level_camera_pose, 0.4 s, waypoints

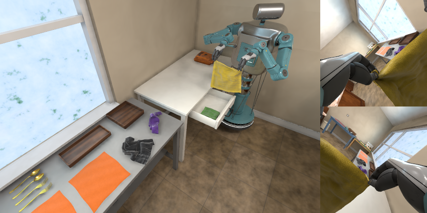R 441 636 1339, -31 92 -25, -72 -39 -58, 0, tips 18 45 122, 21 56 126, 4 51 123. L 589 637 1156, -30 92 -24, 72 39 58, 0, tips 16 -48 121, 22 -54 125, 4 -53 124. Base. Camera 1759, -3 65 76, 100 4 0
R610659585469592475428461442000t500500500i500500500m500500500 L647659539470592476572539558000t500500500i500500500m500500500 B500500500

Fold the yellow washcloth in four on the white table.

R610659585470592475428461442000t503532480i498472486m501492495 L647659539469592475571540558000t504471482i497525487m501511494
